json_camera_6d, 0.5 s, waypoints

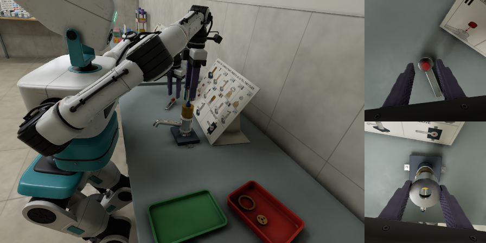R 30 -119 770, -9 84 53, 24 54 -81, 55. L -47 -154 1120, -4 78 63, 80 40 -44, 44. Base. Camera 530, 9 -84 -53
{"right": {"position": [0.030, -0.119, 0.770], "rotation": [0.966, -0.051, 0.252, 0.240, 0.538, -0.808], "gripper": 0.055}, "left": {"position": [-0.047, -0.154, 1.120], "rotation": [0.594, -0.484, 0.642, 0.803, 0.400, -0.441], "gripper": 0.044}, "base": [0.000, 0.000, 0.000]}

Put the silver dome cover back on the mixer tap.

{"right": {"position": [0.027, -0.092, 0.787], "rotation": [0.966, -0.051, 0.252, 0.240, 0.539, -0.808], "gripper": 0.046}, "left": {"position": [-0.048, -0.144, 1.127], "rotation": [0.595, -0.484, 0.642, 0.802, 0.401, -0.442], "gripper": 0.044}, "base": [0.000, 0.000, 0.000]}
